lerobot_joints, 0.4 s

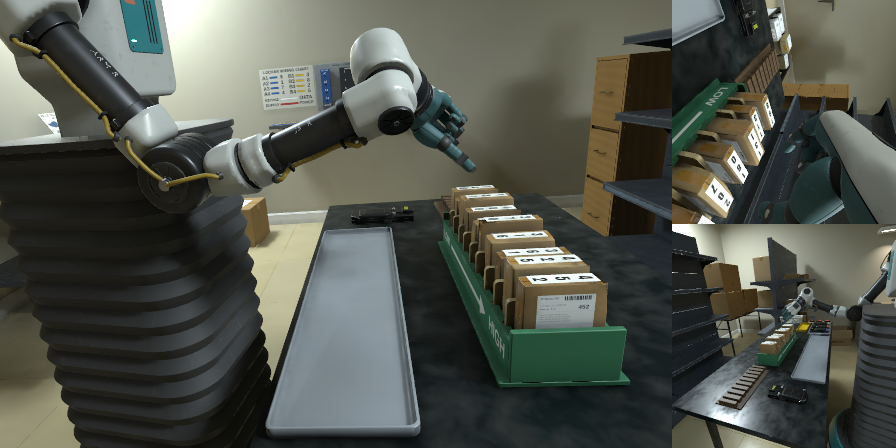R joints 29 -7 82 -142 77 68, 578 40 963, 68 14 -72, -19 98 1, 40, tips 15 9 124, 15 84 125, 6 44 73, -10 41 64, -22 39 59. Torso joints 381. Base. Camera 560 -662 1093, -26 91 -31, 97 25 -9
{"j1.pos": 28.8, "j2.pos": -7.5, "j3.pos": 82.2, "j4.pos": -141.6, "j5.pos": 76.8, "j6.pos": 68.0, "grip.pos": 42, "thumb_x.pos": 14.9, "thumb_y.pos": 8.9, "thumb_z.pos": 124.5, "index_x.pos": 15.2, "index_y.pos": 84.0, "index_z.pos": 125.3, "middle_x.pos": 5.8, "middle_y.pos": 43.6, "middle_z.pos": 73.3, "ring_x.pos": -9.8, "ring_y.pos": 41.2, "ring_z.pos": 64.2, "little_x.pos": -21.7, "little_y.pos": 39.0, "little_z.pos": 58.8, "t1.pos": 381.1, "forward.pos": 0.0, "left.pos": 0.0, "turn_left.pos": 0.0}

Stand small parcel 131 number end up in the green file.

{"j1.pos": 25.2, "j2.pos": -0.9, "j3.pos": 90.9, "j4.pos": -136.0, "j5.pos": 81.2, "j6.pos": 70.7, "grip.pos": 41, "thumb_x.pos": 14.9, "thumb_y.pos": 9.0, "thumb_z.pos": 124.5, "index_x.pos": 15.2, "index_y.pos": 83.8, "index_z.pos": 125.3, "middle_x.pos": 6.0, "middle_y.pos": 43.2, "middle_z.pos": 74.6, "ring_x.pos": -9.8, "ring_y.pos": 41.0, "ring_z.pos": 65.7, "little_x.pos": -21.3, "little_y.pos": 39.2, "little_z.pos": 58.7, "t1.pos": 381.1, "forward.pos": 0.0, "left.pos": -0.1, "turn_left.pos": 0.0}
